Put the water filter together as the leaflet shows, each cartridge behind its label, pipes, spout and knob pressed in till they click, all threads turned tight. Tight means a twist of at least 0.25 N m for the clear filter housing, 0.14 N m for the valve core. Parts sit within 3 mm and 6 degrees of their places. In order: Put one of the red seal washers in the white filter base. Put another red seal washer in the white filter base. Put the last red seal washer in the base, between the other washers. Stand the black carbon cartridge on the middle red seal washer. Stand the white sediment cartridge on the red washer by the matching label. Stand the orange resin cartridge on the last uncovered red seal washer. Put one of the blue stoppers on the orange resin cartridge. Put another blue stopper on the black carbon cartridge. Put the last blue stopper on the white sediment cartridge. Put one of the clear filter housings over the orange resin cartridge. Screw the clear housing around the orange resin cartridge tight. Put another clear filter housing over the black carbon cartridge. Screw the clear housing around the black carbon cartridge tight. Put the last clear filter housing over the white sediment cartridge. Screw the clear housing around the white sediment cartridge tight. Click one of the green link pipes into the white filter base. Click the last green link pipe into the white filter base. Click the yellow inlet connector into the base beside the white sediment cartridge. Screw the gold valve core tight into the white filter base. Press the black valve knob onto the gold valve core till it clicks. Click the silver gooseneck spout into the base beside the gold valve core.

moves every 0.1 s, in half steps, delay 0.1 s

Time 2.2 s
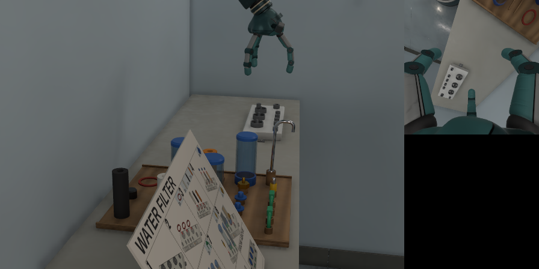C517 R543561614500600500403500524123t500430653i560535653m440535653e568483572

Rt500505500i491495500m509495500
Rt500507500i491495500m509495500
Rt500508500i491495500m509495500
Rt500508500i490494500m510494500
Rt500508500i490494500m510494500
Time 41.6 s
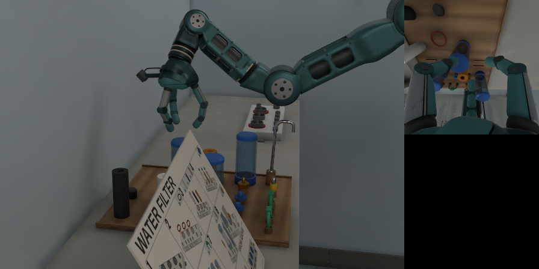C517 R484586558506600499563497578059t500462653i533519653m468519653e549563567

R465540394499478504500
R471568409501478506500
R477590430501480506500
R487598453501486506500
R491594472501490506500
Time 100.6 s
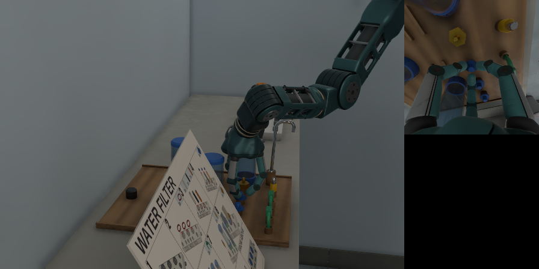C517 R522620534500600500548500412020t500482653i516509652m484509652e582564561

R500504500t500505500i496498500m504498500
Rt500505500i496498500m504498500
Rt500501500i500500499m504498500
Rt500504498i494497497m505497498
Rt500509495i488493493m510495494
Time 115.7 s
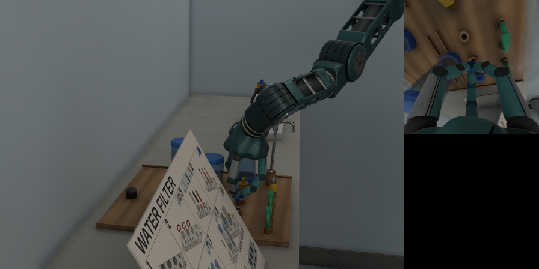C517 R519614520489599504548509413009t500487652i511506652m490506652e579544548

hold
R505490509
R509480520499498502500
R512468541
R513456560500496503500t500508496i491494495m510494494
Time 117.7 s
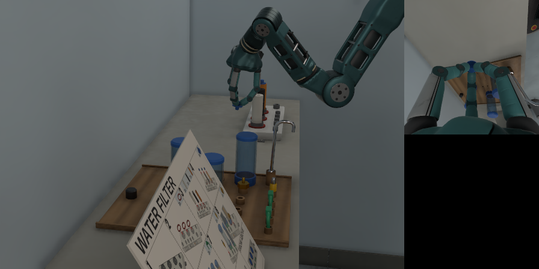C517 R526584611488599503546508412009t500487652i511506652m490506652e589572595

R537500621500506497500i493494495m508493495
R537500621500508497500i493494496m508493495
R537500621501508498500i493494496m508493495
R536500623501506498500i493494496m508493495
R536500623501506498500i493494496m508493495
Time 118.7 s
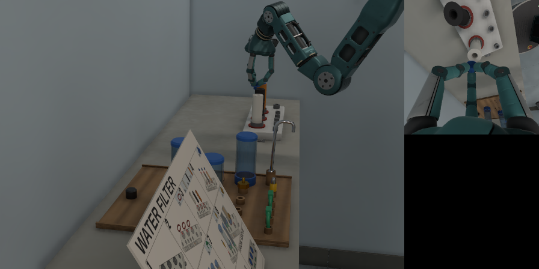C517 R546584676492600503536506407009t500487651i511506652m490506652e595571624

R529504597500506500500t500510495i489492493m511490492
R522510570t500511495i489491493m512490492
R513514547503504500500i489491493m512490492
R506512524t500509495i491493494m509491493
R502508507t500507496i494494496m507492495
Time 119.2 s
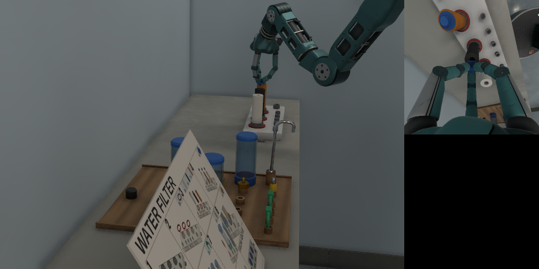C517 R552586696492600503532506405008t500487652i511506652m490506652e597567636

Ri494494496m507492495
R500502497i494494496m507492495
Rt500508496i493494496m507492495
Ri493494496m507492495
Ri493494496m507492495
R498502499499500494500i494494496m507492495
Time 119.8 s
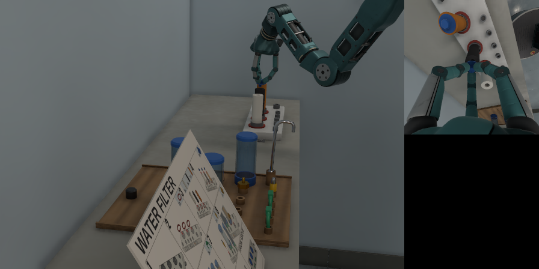C517 R552587697492600504532506405009t500487651i511507652m490506652e597567635

R497504500497500487500i494494496m507492495
R497506500i494494496m507492495
R499510502498500493500i494494496m507492495
R500512500i494494496m507492495
R500510500i494494496m507492495
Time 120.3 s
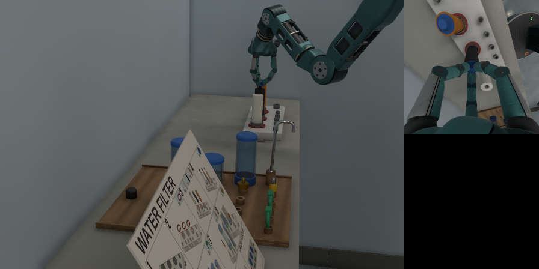C517 R552589697500600502532502405009t500487651i511507652m490506652e595566636

R501510498i494494496m507492495
Ri494494496m507492495
Ri494494496m507492495
R498502499i494494496m507492495
Ri494494496m507492495
R500502500i494494496m507492495
Rt500509495i492493495m508491494
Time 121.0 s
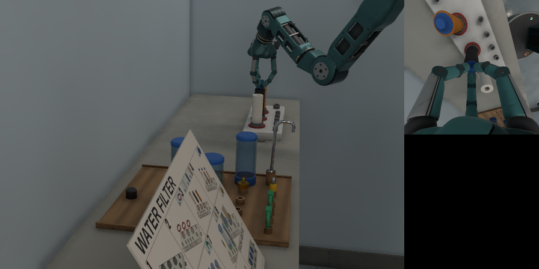C517 R552590696500600503532503405009t500487651i511507652m490506652e596566636

R500508500t500511495i490492494m510490493
R500514500t500512494i488490493m512488492
R500518500t500511495i490492494m510489493
R500522500t500512494i488490493m512488492
R500526500t500513493i486489491m514487490
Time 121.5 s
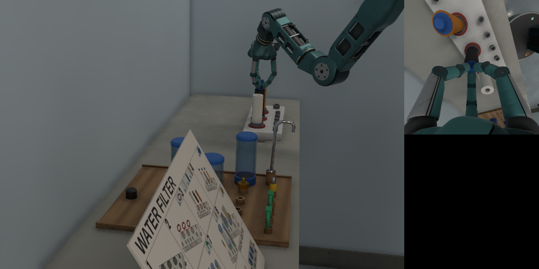C517 R552591697499600503532503405008t500487651i511506652m490506651e596566635

R500528500i486489491m515486490
R500532500i483490489m517490489
R500532500
R500532500
hold
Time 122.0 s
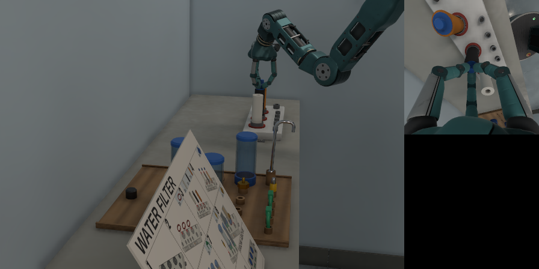C517 R552592697498600504532504405007t500487651i511506650m490506650e596567635

hold
R500526500
R500520500
R500512500
R500504500t500510495i487493493m513493493
R500502500t500503499i496497498m505497498
R501500498t500499500i500500499m500500499
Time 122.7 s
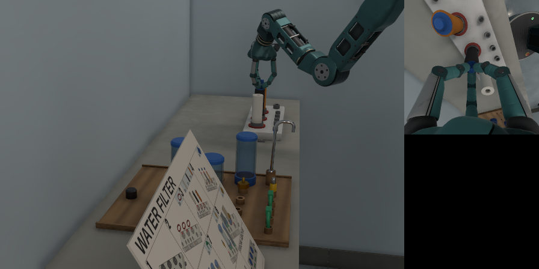C517 R552592697499600503532503405008t500487651i511506651m490506651e596567635

Rt500499500i501500500m499500500
R500500500t500498499i501501499m499501499
R499498502m499501500
R499496502
R500496500
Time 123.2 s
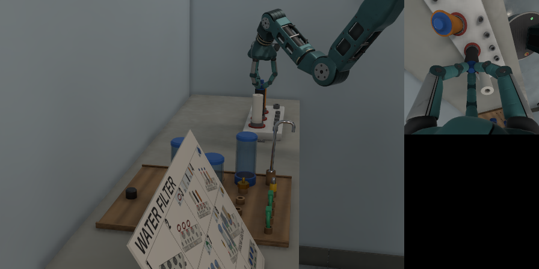C517 R552592697500600502532502405013t500484651i513507651m488507651e596566635

hold
hold
hold
R500486500t500499501i501501501m498501500
R499474494500498500500t500498501i502501501m497502500
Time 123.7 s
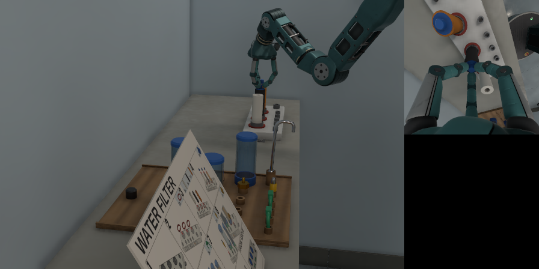C517 R552591696500600502532502405013t500484651i513507650m488507651e596566635

R493472468500492500500t500497501i503502501m497502501
R488478436500484500500i503502501m497502501
R482486405500478500500t500498501m498501501
R479492387498474499500
R478498376498470499500
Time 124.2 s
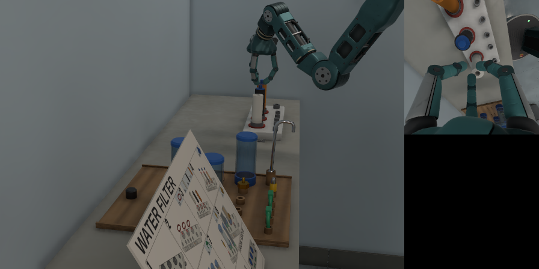C517 R549585681499600503544503410021t500481652i516509652m484509652e595568630

R478502373497468500500
R481502373497468500500
R481502373498468499500
R481502373498468499500
R481502370498468499500
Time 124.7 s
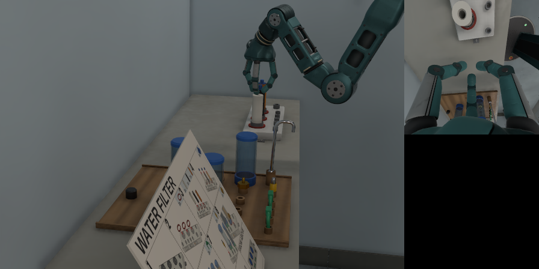C517 R544585647499600502568502427022t500480652i516510652m484509652e598574615

R481500370498468499500
R479500371498466499500
R478498373498466499500
R477498374497468500500
R475498373497468500500
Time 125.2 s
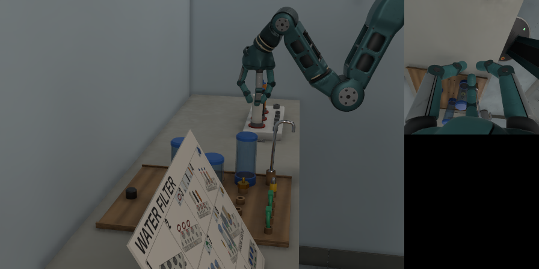C517 R538585613499600502587502451022t500480652i516510652m484509652e599576602

R475498373498466499500
R476498372498466499500
R479500371498466499500
R485504371497468500500
R489508372497468500500
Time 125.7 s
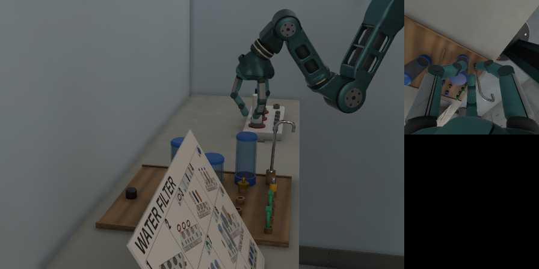C517 R533585578500600502598501480022t500480652i516510652m484509652e595574590

R492514371497468500500
R494518373498468499500i501500501
R491524376497468500500
R485532376497466500500
R479538378499466502500
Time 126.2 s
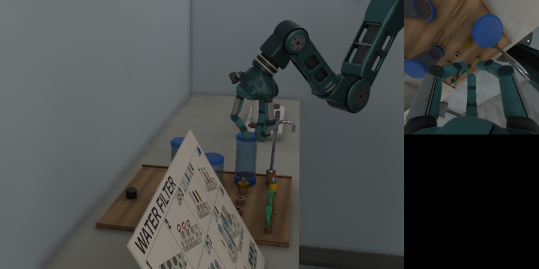C517 R530590544500600501600500510022t500480652i517510653m484509652e593570577

R470544382499466502500
R462550389497468500500
R456556396496470499500
R455558411497472500500
R459558427497476500500
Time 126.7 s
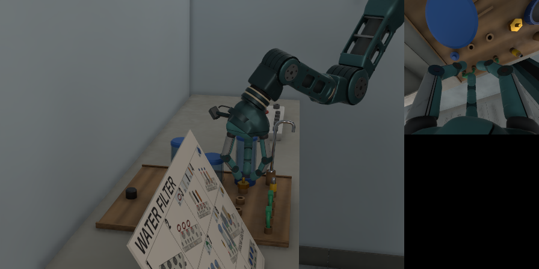C517 R522603514501600501592499539022t500480652i517510653m484509652e587562564

R471554453496484502500
R482546475496492502500
R491530492
R496514499
R497506503499500502500
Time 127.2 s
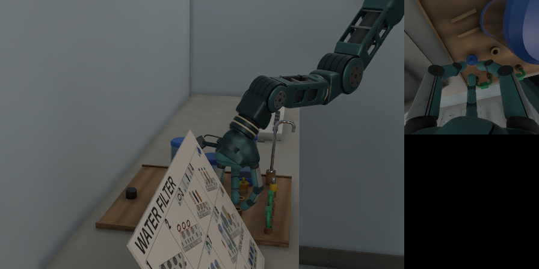C517 R517614504501600500587499548022t500480652i517510653m484509652e581553557

hold
hold
hold
R502510501
R500522503
R500528503
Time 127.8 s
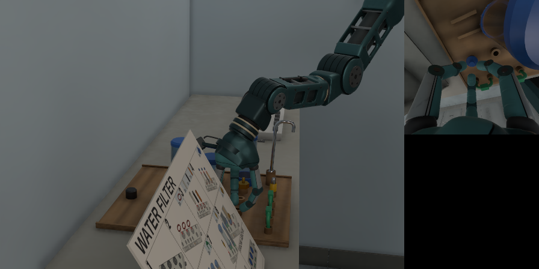C517 R516615505500600500587500549022t500480652i517510653m484509652e581554557

R500526500t500503500i497498500m501499501
R500520500t500505500i495497500m503498501
R500510500t500505500m504498500
Rt500505500i495497500m505497500
R500500500t500505500i497498500m505497500
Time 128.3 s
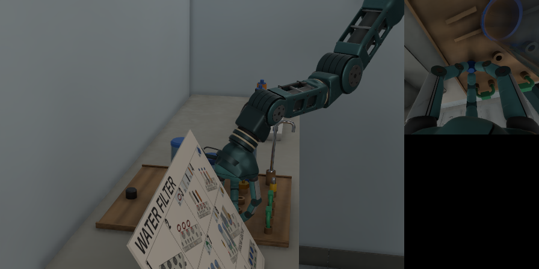C517 R516621505500600500587500549015t500485653i514508653m486508653e581553557

Rt500503498i495497497m505497497
Rt500507496i489494493m510494493
R500502500t500511493i484491489m516491489
Ri483490490
R500498500
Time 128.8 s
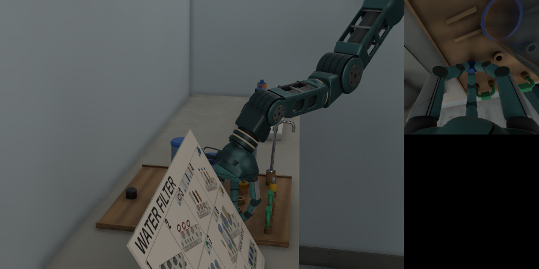C517 R516621505500600500587500549014t500486652i514508653m486508653e580553557

R500488500
R502472501
R505452509500504500500
R512438526500508500500
R525428552500516500500
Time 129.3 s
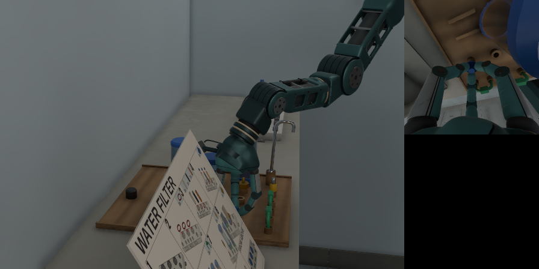C517 R517616506500600500588500548014t500486652i514508653m486508653e582555558

R536428576502524501500
R540432593502530501500
R540438603501532498500
R534442609501532498500
R529446612501532498500
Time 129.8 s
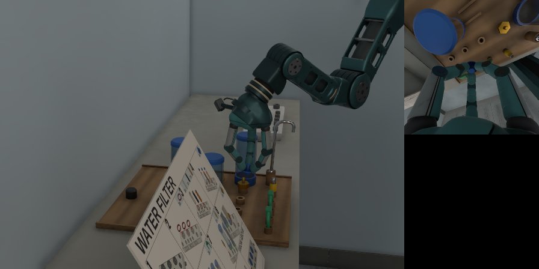C517 R525597526498600499596502528014t500486652i514508653m486508653e590566569

R524452616501534498500
R518456619503534497500
R514464621503532497500
R513472625501532498500
R514480628501534498500
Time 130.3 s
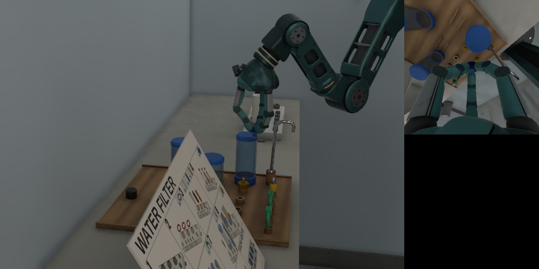C517 R532585556499600499600501498014t500486652i514508653m486508653e593571580

R514488628501534498500
R515496629501532498500
R516502628501532498500
R518504626501532498500
R516506628501532498500
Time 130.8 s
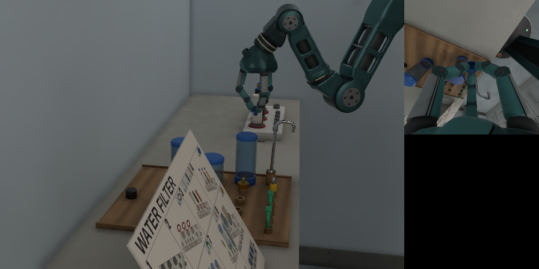C517 R536582590499600499595500468014t500486652i514508653m486508653e595574593

R516506628503532500500
R516506628503534500500
R515504626501534498500
R515502626501532498500
R515500626503532500500
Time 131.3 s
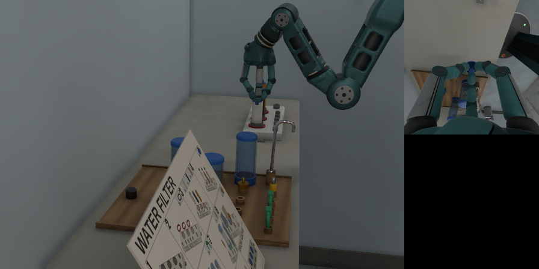C517 R541583624500600499581500441014t500486652i514508653m486508653e597575605

R516500628503532500500
R516500625502530501500
R516500622502530501500
R515502614501528498500
R514504600501524498500
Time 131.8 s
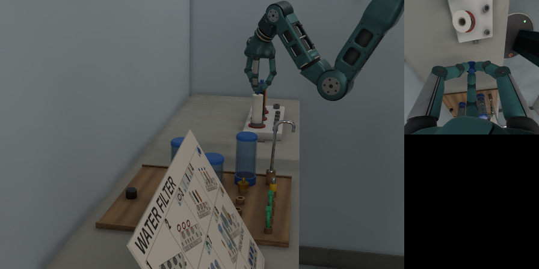C517 R545583657499600499561500421014t500486652i514508653m486508653e596572619

R510510573503518500500
R506514549503512500500
R502514523
R501510506
hold
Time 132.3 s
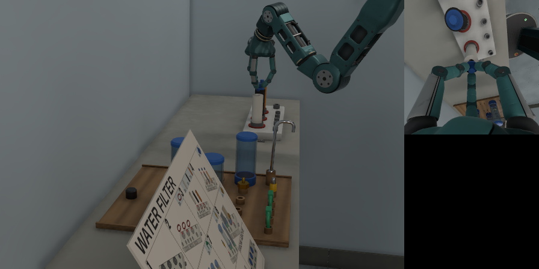C517 R548586675500600499549499413014t500486652i514508653m486508653e595570627

hold
hold
R500502500497500497500
R500504500494500495500
R499508502
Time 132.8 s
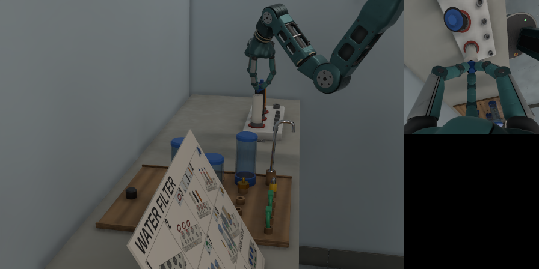C517 R548587675501600498549498413014t500486652i514508653m486508653e595570627

R499510502
R500512500498502499500
R501510498
R500508500500500500500
R500506500
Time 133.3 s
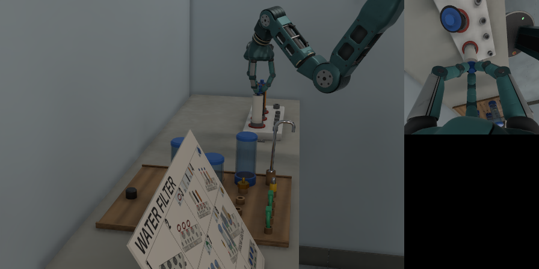C517 R548590675503600496548495412014t500486652i514508653m486508653e595570627

hold
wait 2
R500506500t500514493i480489487m519489488
R500512500i479488487m520488488
R500518500m520488487
R500524500
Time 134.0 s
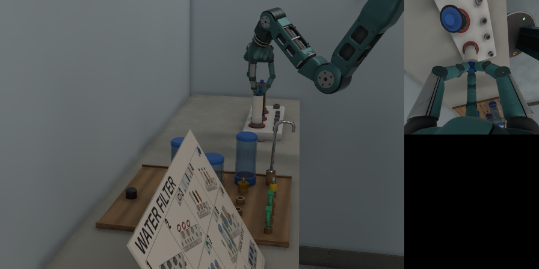C517 R548591675502600497548496413014t500486652i514508653m486508653e596570626

R500528500
R500528500
R501530498
hold
R500530500
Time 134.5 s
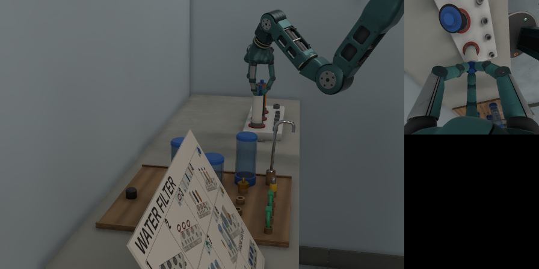C517 R548592675502600498548497412014t500486652i514508653m486508653e596570626

hold
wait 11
R500524500
R500518500i480488487
R500510500t500510495i485491491m515491491
R501504498t500501498i495497496m505497496
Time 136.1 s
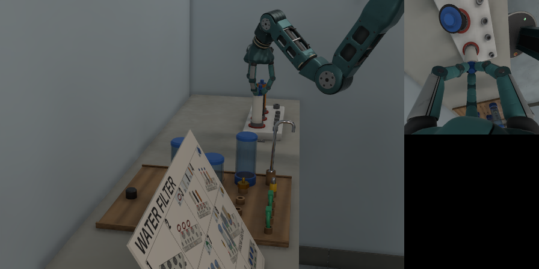C517 R548592675502600497548497413014t500486652i514508653m486508653e596570626

R501502498t500496500i502501499m498501499
R501500498t500495501i504502500m497502500
Rt500494501
R500498500t500495501
R499498502
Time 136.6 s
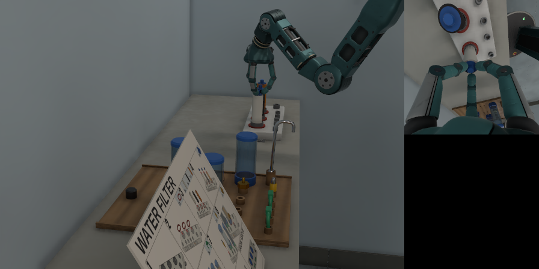C517 R548592675503600497548496413021t500482652i516509652m484509652e596570626

R499496502t500500501
R500496500t500501500
Rt500502500
hold
hold
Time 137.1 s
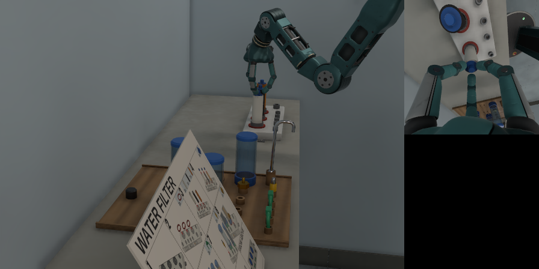C517 R548591675503600497548496413023t500480653i517510653m483510653e596570626

hold
hold
hold
hold
hold
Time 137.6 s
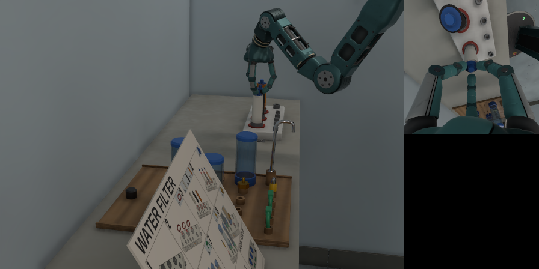C517 R548591675503600497548496413022t500481653i517510653m483510653e596570626

R500488500
R499478494t500497500i502501500m498501500
R493474474500496500500t500492500i507504500m493504500
R489476447502494501500t500487500i511507500m489507500
R484486416502490501500t500484500i514508500m486508500
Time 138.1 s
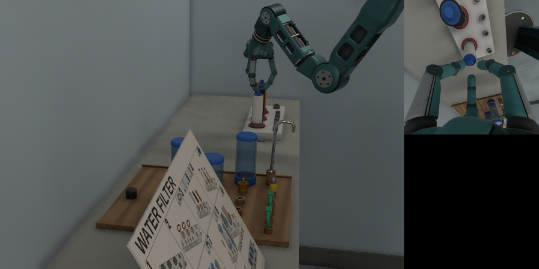C517 R547587671503600497550496413031t500475653i521512653m479512652e595570626

R480496395500488503500t500487500i512507500m488507500
R478502386500486503500
R476502382500486500500
R477502380500486500500
R477502380499486502500
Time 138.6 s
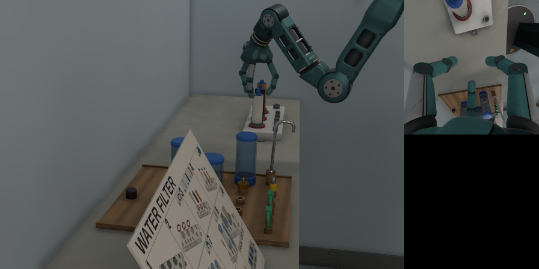C517 R541586642501600499559498420063t500460653i534520653m466520653e595573613

R477502380499486502500
R477502380499486502500
R477504380500486503500
R477504380502486501500
R477504380500486500500
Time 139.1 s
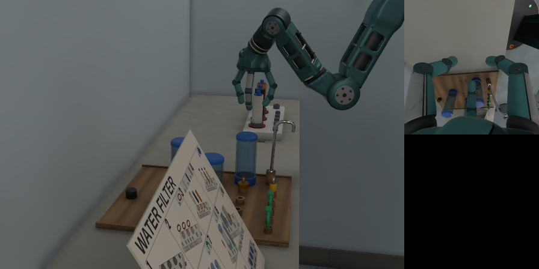C517 R535586610499600500569500428063t500460653i535520653m465520653e595575600

R477504380499486502500
R479502381499486502500
R479498384500486500500
R484496394498488499500
R488498407498490499500
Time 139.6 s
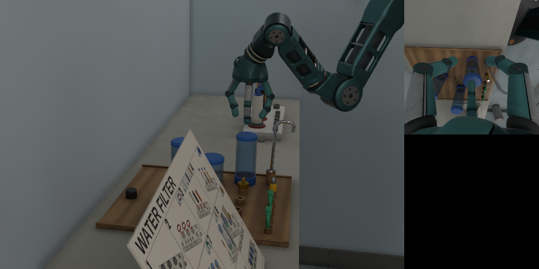C517 R529587579499600501578501438063t500460653i535520653m465520653e591572586

R491506433498494499500
R493512458498496499500
R498514480
R499510494
hold
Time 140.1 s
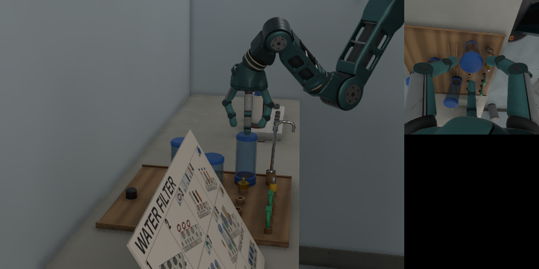C517 R528589565501600500581500441063t500460653i535520653m465520653e589569579

hold
hold
R500512500
R502522501
R502528501
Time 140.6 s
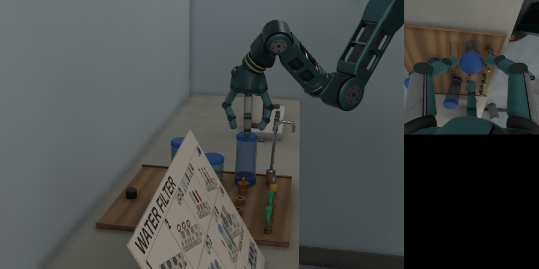C517 R528591565501600500581500441063t500460653i535520653m465520653e590570580

R502528501t500503500i497498500m503499500
R500522500t500506500i495497500m504497500
R500512500
Rt500506500i495497500m504497500
Rt500503500i495497500m504497500
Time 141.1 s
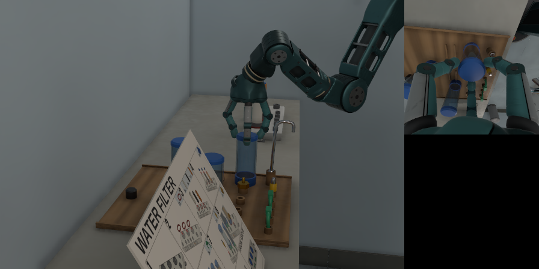C517 R528596565500600500581500441054t500465653i530518653m469518653e593571581

Rt500505498i494496498m506496498
Rt500516494i481489492m519489492
Rt500525489i470483484m530482484
Rt500528488i467481481m533481482
R500496500t500527488
R499486502
R499474507
